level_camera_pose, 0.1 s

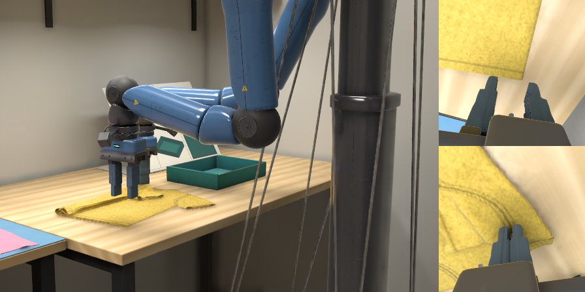R -208 377 1682, 0 100 0, -48 0 88, 4. L -212 336 1375, -1 100 0, 88 1 -48, 35. Base. Camera 414, 0 17 99, 100 0 0
R448594670500600500452500588004 L447584594499600500588501452035 B500500500

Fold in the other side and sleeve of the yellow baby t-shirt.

R450595668500600500452500588007
